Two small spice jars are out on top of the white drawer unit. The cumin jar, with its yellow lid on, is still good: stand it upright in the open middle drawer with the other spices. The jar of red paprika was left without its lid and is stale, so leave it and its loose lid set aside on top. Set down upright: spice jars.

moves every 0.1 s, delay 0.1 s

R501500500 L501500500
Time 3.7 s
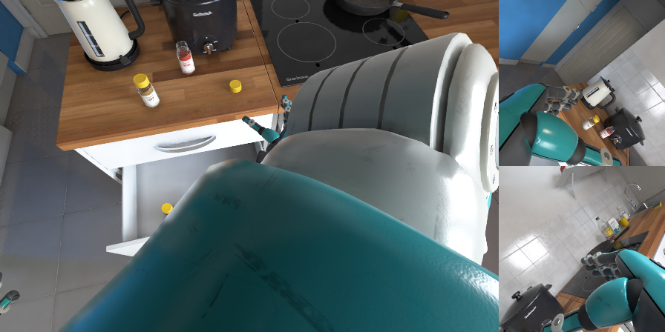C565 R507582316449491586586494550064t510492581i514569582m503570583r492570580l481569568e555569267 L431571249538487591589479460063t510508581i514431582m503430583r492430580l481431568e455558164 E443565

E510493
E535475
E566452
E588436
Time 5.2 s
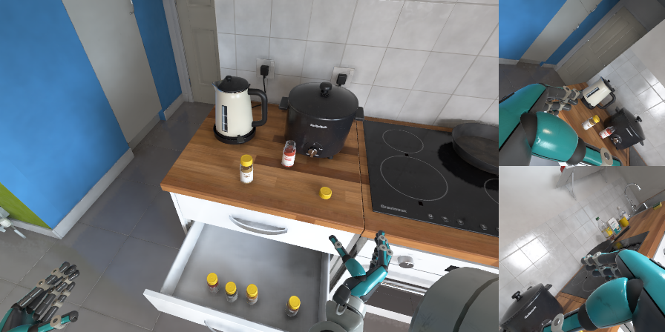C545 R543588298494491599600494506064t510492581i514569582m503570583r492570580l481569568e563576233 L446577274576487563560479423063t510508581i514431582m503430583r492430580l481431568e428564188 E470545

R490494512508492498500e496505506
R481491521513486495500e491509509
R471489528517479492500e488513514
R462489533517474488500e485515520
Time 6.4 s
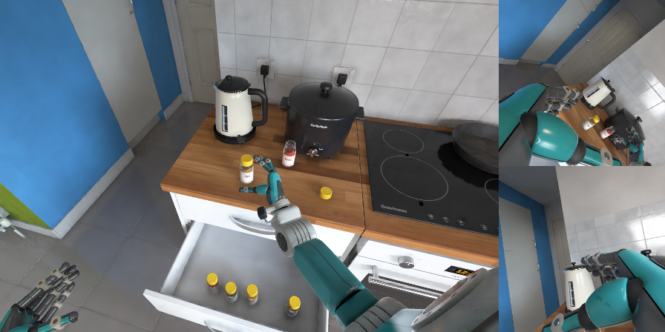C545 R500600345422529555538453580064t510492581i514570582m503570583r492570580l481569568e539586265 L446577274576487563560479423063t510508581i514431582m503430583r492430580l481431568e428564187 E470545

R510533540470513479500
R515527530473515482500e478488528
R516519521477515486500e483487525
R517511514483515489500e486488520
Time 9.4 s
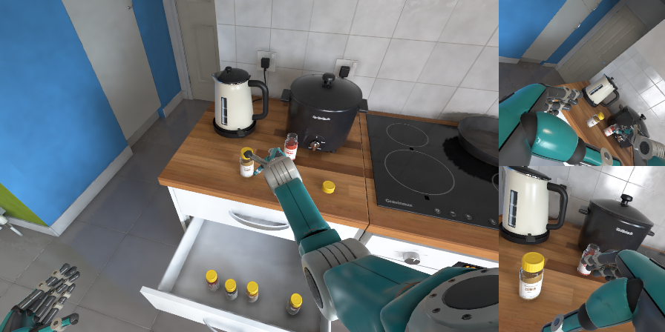C545 R510606361457578545555483582064t510492581i514570582m503570583r492570580l481569568e531581279 L446577273576487563560479423063t510508581i514431582m503430583r492430580l481431568e428564187 E470545

Re501516502 L501517499e499517502
Re501517503 L501518499e498518502
Re501518504 L501518499e498519502
Re501518505 L501519499e498520501
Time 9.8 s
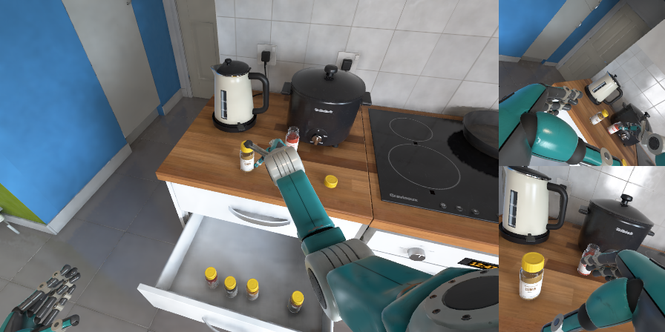C545 R510597361457578545554482582064t510492581i514570582m503570583r492570580l481569568e532580279 L446577273576487563560479423063t510508581i514431582m503430583r492430580l481431568e428563187 E470545

Re500518505 L501520499e498520501
Re499518506 L501521499e498520502
Re499517507 L501521499e499521502
Re499516507 L501522499e499521502
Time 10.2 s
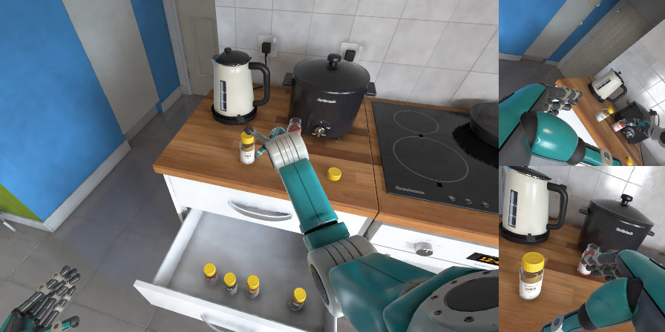C545 R510588360457578545554483582064t510492581i514570582m503570583r492570580l481569568e532579280 L447577273576487563560479423063t510508581i514431582m503430583r492430580l481431568e427563186 E470545

Re499516507 L501522498e499520502
R501499499e499515508 L501522498e499521502
Re498515508 L501522499e499521502
Re498515509 L501521499e498520503
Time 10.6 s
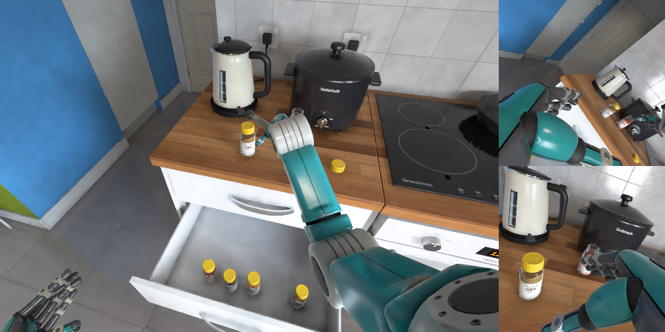C545 R511580360457578545554483582064t510492581i514570582m503570583r492570580l481569568e533579282 L447579272576487563560479423063t510508581i514431582m503430583r492430580l481431568e428564186 E470545

Re498515509 L501520499e498520502
R501499500e497514510 L501520499e499521502
Re497513510 L501521499e499521502
Re497513510 L501520499e498520502
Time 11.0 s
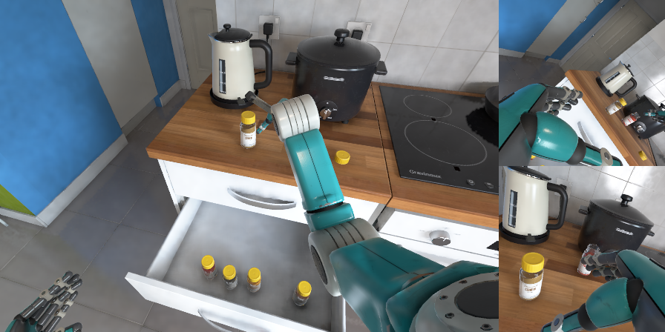C545 R511570359457578545554482582064t510492581i514570582m503570583r492570580l481569568e532575285 L447579271576487563560479423063t510508581i514431582m503430583r492430580l481431568e428562186 E470545

Re497513510 L501520499e498520502
Re497512510 L501520499e499520501
Re497511510 L501519499e499520501
Re497511510 L501519499e498519501
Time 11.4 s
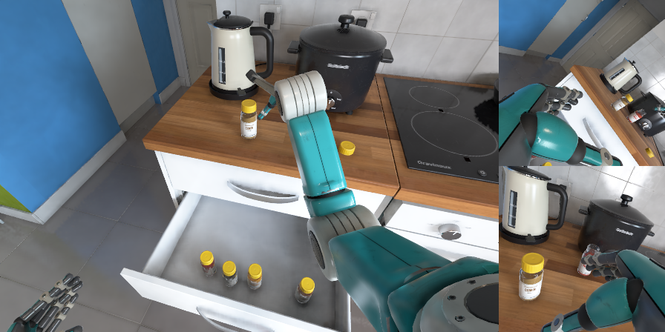C545 R512562359457578545554482582064t510492581i514570582m503570583r492570580l481569568e532573289 L448579271576487563560479423063t510508581i514431582m503430583r492430580l481431568e428563185 E470545

Re496511510 L501520499e498520502
Re496510511 L501519499e498520501
Re496510511 L501519498e498520501
Re496509511 L501518499e498520501
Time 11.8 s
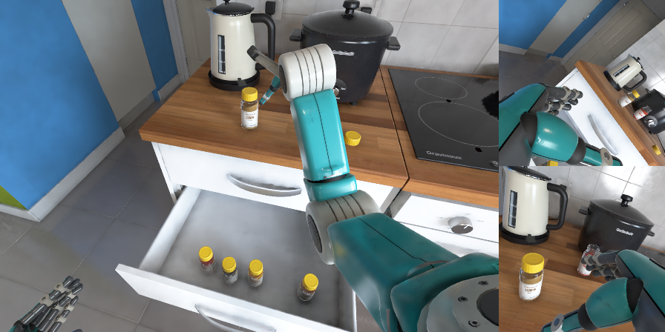C545 R512552357457578545554483582064t510492581i514570582m503570583r492570580l481569568e531567292 L448578269576487563560479423063t510508581i514431582m503430583r492430580l481431568e428561184 E470545

Re496508511 L501517499e498520501
Re496508510 L501516499e498518501
Re497506508 L501514499e499516501
Re497505507 L501513499e499514501
